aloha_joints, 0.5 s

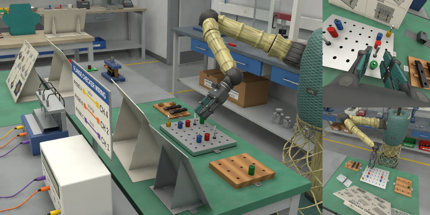R joints 120 47 50 130 41 64 104, 729 -182 79, 75 -3 -66, -6 -100 -2, 32. Torso joints 569. Camera 1745 1141 753, -48 -80 -37, -86 51 1
[2.097, 0.823, 0.872, 2.274, 0.708, 1.125, 1.810, 0.29, 0.569]

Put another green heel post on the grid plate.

[2.144, 0.664, 0.967, 2.227, 0.870, 1.181, 1.842, 0.35, 0.569]
